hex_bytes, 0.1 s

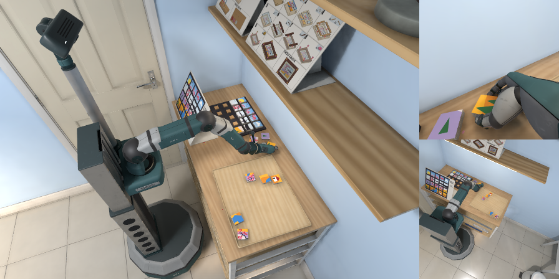R 308 1212 970, 36 62 70, 89 0 -46, 30, tips 15 16 124, 15 77 125, 7 44 67. Base. Camera 1227, -4 76 65, 100 6 0

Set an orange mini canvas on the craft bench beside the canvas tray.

7FA8007FC7F88067F8A9A8057E28017FF823801800800800800800800
